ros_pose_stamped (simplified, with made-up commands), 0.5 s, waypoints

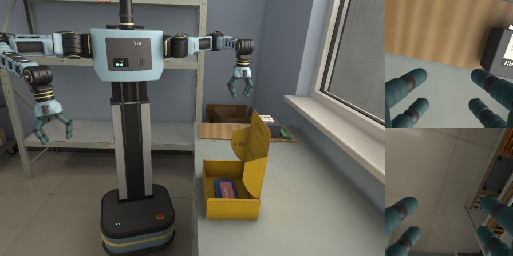R 399 -290 928, 18 14 -97, -3 99 14, 64, tips 19 -40 131, 19 40 131, -19 40 131, -19 -40 131. L 242 503 1011, -1 1 -100, 10 99 1, 44, tips 19 30 131, 19 -30 131, -19 -30 131, -19 30 131. Base. Camera 1344 -75 1331, -88 28 -38, 28 96 3
right_pose: {position: {x: 0.3988, y: -0.2897, z: 0.9279}, orientation: {x: -0.006, y: 0.993, z: 0.072, w: 0.091}}
right_gripper: {position: 0.0637}
right_thumb: {thumb_x: 0.0188, thumb_y: -0.0398, thumb_z: 0.1308}
right_index: {index_x: 0.0186, index_y: 0.0401, index_z: 0.1313}
right_middle: {middle_x: -0.0186, middle_y: 0.0398, middle_z: 0.1311}
right_ring: {ring_x: -0.0186, ring_y: -0.0400, ring_z: 0.1311}
left_pose: {position: {x: 0.2418, y: 0.5030, z: 1.0105}, orientation: {x: -0.052, y: -0.999, z: -0.004, w: 0.004}}
left_gripper: {position: 0.0445}
left_thumb: {thumb_x: 0.0186, thumb_y: 0.0303, thumb_z: 0.1305}
left_index: {index_x: 0.0186, index_y: -0.0304, index_z: 0.1306}
left_middle: {middle_x: -0.0186, middle_y: -0.0305, middle_z: 0.1310}
left_ring: {ring_x: -0.0186, ring_y: 0.0305, ring_z: 0.1308}
base: {forward: 0.0000, left: 0.0000, turn_left: 0.000}

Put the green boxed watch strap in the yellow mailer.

right_pose: {position: {x: 0.3988, y: -0.2887, z: 0.9283}, orientation: {x: -0.006, y: 0.993, z: 0.072, w: 0.091}}
right_gripper: {position: 0.0640}
right_index: {index_x: 0.0186, index_y: 0.0400, index_z: 0.1311}
right_ring: {ring_x: -0.0186, ring_y: -0.0398, ring_z: 0.1311}
left_pose: {position: {x: 0.2417, y: 0.5041, z: 1.0100}, orientation: {x: -0.052, y: -0.999, z: -0.004, w: 0.004}}
left_gripper: {position: 0.0447}
left_thumb: {thumb_x: 0.0186, thumb_y: 0.0304, thumb_z: 0.1306}
left_index: {index_x: 0.0186, index_y: -0.0301, index_z: 0.1306}
left_middle: {middle_x: -0.0186, middle_y: -0.0303, middle_z: 0.1310}
left_ring: {ring_x: -0.0186, ring_y: 0.0308, ring_z: 0.1309}
base: {forward: -0.0764, left: 0.0685, turn_left: -0.220}
